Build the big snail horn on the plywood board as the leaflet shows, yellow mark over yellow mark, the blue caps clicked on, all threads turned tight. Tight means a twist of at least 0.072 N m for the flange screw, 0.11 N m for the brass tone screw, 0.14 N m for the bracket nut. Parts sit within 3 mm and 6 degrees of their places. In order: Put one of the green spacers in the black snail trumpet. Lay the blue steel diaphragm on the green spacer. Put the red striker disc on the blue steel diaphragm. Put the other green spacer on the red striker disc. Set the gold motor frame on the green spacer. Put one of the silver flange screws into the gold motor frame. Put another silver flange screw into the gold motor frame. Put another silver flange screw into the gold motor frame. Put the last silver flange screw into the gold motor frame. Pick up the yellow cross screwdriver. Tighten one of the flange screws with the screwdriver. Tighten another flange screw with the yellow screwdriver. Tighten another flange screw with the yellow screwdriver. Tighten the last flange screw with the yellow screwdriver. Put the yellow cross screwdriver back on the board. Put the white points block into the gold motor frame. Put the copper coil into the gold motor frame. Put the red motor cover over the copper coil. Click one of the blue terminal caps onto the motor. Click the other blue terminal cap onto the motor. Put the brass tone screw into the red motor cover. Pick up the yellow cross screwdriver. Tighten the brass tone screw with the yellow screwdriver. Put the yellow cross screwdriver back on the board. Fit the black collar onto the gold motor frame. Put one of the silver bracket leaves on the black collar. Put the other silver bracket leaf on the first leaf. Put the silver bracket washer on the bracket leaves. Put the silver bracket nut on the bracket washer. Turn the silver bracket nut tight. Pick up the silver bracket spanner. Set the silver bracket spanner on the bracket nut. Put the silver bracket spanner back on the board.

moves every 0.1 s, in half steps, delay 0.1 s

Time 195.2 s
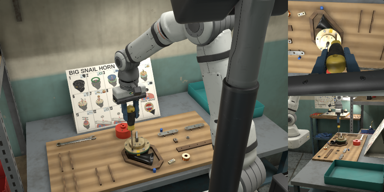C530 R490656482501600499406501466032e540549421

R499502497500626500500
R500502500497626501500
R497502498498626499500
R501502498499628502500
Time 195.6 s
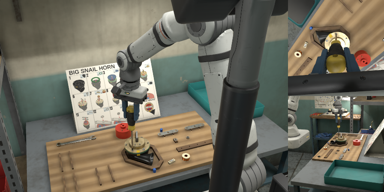C530 R490656482499600499414500551032e541548421

R497502498500628500500
R500502500499628502500
R500502500499626502500
R500502500499626502500
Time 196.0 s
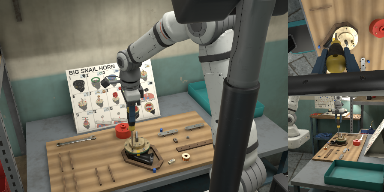C530 R490656482499600500485499599032e541548420

R498500499500618500500
R498492499500578500500
R497484501500526500500
R501484498501460503500
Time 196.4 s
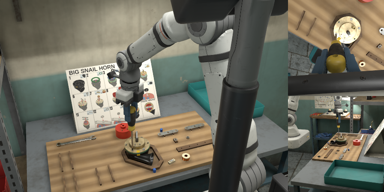C530 R490655482499600501558499582032e541548420

R500494500499412502500
R502500501499388502500
R500500500500382500500
R498498499500382500500
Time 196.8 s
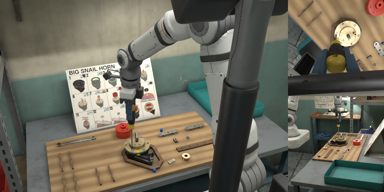C530 R490654482498600500514500599032e542548419

R498498499500382500500
R498500499500384500500
R502500501499384502500
R503498499499382502500
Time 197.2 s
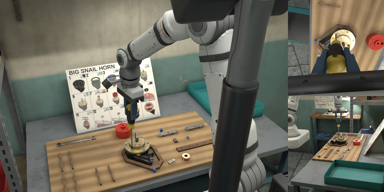C530 R490654481499600499437500578032e541548420

R500498500500382500500
R500500500500382500500
R500500500500382500500
R502498501499382502500
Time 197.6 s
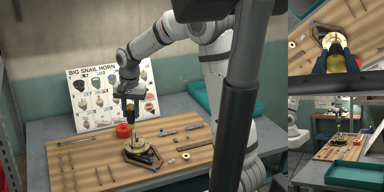C530 R490654481500600498400500507032e541548420

R500498500500384500500
R500500500500384500500
R500502500500390500500
R502508501499428502500
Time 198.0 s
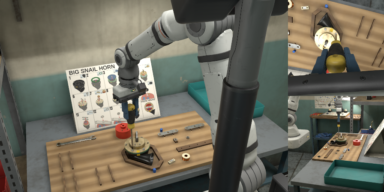C530 R490654482502600498427500432032e540548420

R500516500500470500500
hold
R498506499
hold
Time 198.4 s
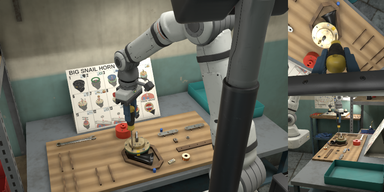C530 R490656482502600499452500412032e540549421

R503502499499500502500
hold
R503502499
hold
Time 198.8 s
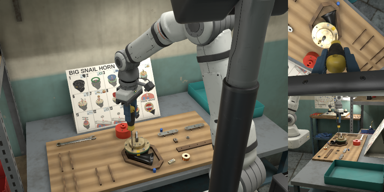C530 R490656482501600499452500412032e540549421

R501502498500522500500
R497502501499562497500
R497502501499594497500
R499504502498606499500
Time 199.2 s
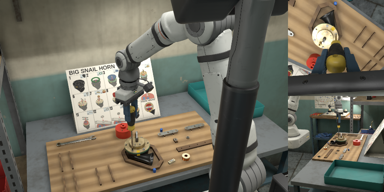C530 R490656482501600499437500422032e540549421

R502504501500608500500
R502504497502608501500
R501504498500608500500
R501504498500608500500
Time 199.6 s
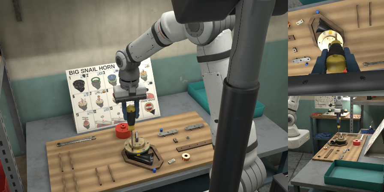C530 R490656482500600498401500485032e540549421

R498504499500608500500
R498504499500608500500
R498504499500600500500
R500504500499586502500
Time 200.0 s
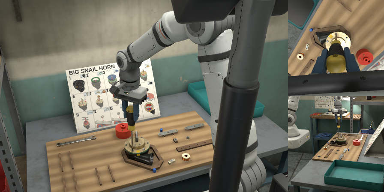C530 R490656482499600499417500556032e540548421

R500504500499568502500
R500504500499550502500
R497504501500530500500
R497504501500514500500
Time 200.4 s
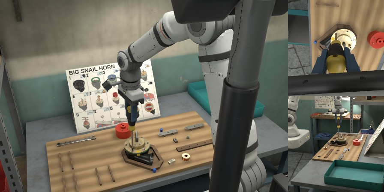C530 R490656482498600499453500588032e541548421

hold
R498504499
hold
hold
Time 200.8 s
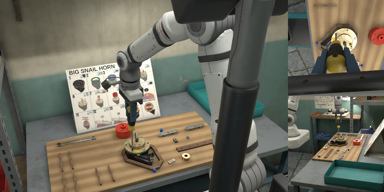C530 R490656482499600499458500591032e541548421

R502504501499490502500
R502504501499482502500
R502502501499484502500
R500498500
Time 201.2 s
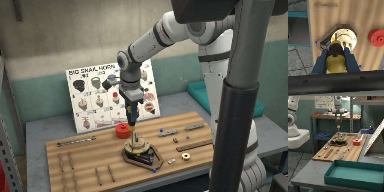C530 R490656482498600499453500588032e541548421

R500492500
R500482500500498500500
R500470500
R500466500
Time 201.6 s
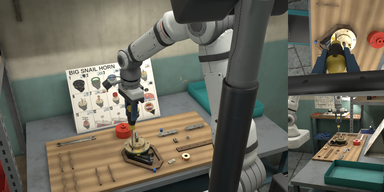C530 R490654482498600499450500586032e541548420

R500476500
hold
hold
hold
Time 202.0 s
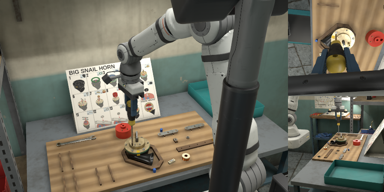C530 R490650482498600499449500586032e543547418

R504498501500454500500
R509498501500408500500
R515498503499382502500
R516500501499382502500
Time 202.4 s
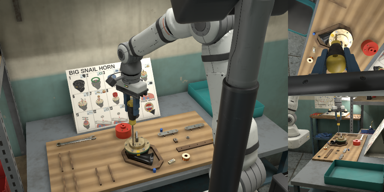C530 R491650482499600498420500559032e543547418

R514498500500380500500
R513498502500380500500
R512498500500380500500
R513500502500382500500
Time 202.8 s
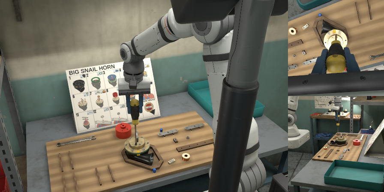C530 R494649482500600498402500480032e544547418

R513498502500382500500
R512498500500380500500
R512498500500380500500
R512500500500380500500
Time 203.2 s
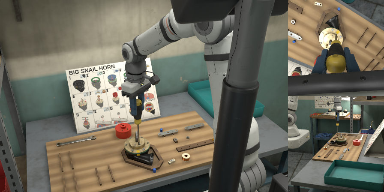C530 R497649483502600499449500414032e545547418

R514498504499382502500
R514498504499382502500
R511498502500380500500
R513498499502380501500
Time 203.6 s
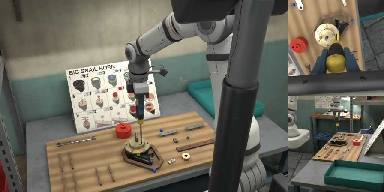C530 R499649483502600500528500404032e546546417

R511498498502380501500
R509498501500388500500
R506500502500426500500
hold
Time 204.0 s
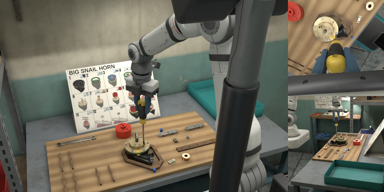C530 R501649483501600502588500453032e547546415

hold
R500498500500500500500
hold
hold
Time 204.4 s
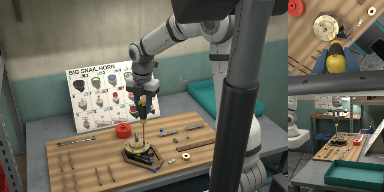C530 R501649483501600502591500458032e548546415

R501500498500462500500
R501498498500422500500
R498498499500402500500
R497498501500408500500
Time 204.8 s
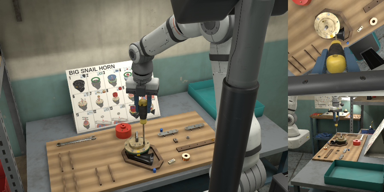C530 R501649483500600502600500491032e548546415

R497500501500438500500
R500500500
hold
hold
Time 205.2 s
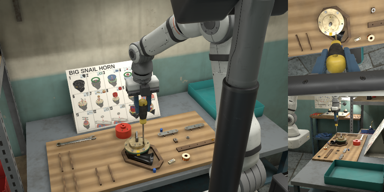C530 R501649483500600502596499527032e548546415

hold
R500504500500548500500
R501510498500596500500
R503514499500622500500
R504512498500622500500
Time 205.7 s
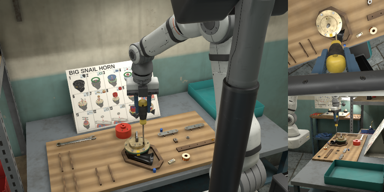C530 R501650483500600502600500495032e547546415

R504512498500622500500
R502512497500614500500
R499512502498576499500
R499510502
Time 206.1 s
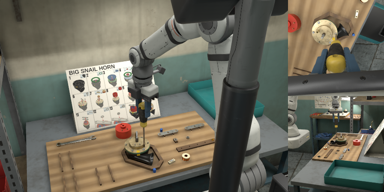C530 R502653483501600502564500423032e547546416

R500508500500506500500
R501508498
hold
hold
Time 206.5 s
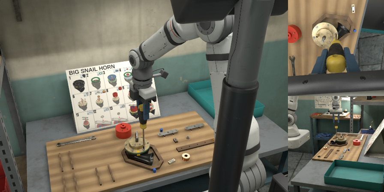C530 R502654483501600501552501415032e546547418

hold
hold
R499502497501548498500
R497502501499598497500
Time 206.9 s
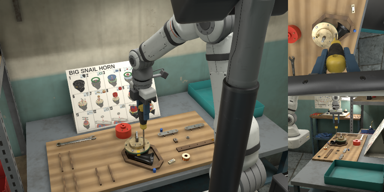C530 R502655483501600501552500415032e546547418

R497502501499624497500
R502502501498626499500
R501502498500626500500
R501502498500628500500
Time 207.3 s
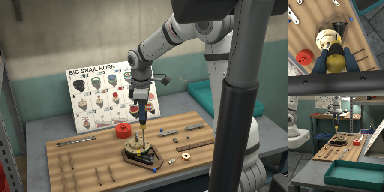C530 R501655483502600500480500402032e545547419

R500502500498628499500
R500502500498628499500
R498502499498626499500
R501502496500626500500
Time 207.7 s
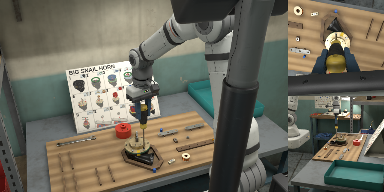C530 R501655483501600498411500454032e545547419

R499502497500626500500
R500502500497626501500
R500502500497626501500
R499502502497628501500
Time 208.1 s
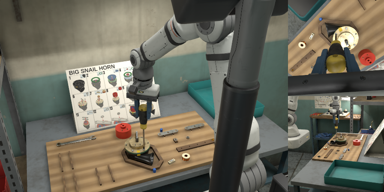C530 R502655483499600499408500539032e546547418

R498502496500628500500
R497502498500626500500
R497502498500626500500
R500502500499626502500
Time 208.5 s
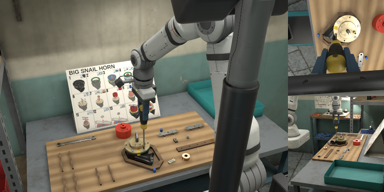C530 R501655483499600500472500596032e546547418

R499502502499626502500
R499500502499618502500
R497492501500578500500
R499484497502524501500
